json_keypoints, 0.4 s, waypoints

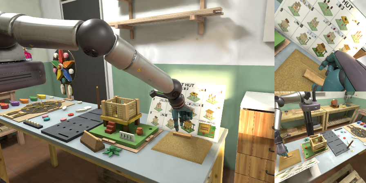R 542 -431 87, 2 0 -100, 100 -2 2, 24, tips 15 20 124, 15 74 125, 7 44 74, -10 40 66, -21 39 60. Base. Camera -244 -718 455, 82 53 -23, 54 -84 -4
{"arm": {"points": [539.4, -430.6, 207.1, 520.2, -430.2, 86.6, 564.4, -431.0, 87.7], "thumb": [14.6, 19.6, 124.1], "index": [14.9, 73.8, 125.4], "middle": [6.7, 43.8, 73.6], "ring": [-9.9, 40.4, 65.6], "little": [-21.0, 38.9, 59.7]}, "base": [0.0, 0.0, 0.000]}

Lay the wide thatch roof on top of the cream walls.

{"arm": {"points": [545.3, -443.9, 199.1, 526.6, -444.1, 78.5, 570.8, -445.0, 79.8], "thumb": [14.5, 19.5, 124.0], "index": [14.9, 73.5, 125.4], "middle": [6.7, 43.8, 72.9], "ring": [-10.0, 40.0, 65.8], "little": [-20.7, 38.8, 59.8]}, "base": [-0.1, 0.0, 0.000]}
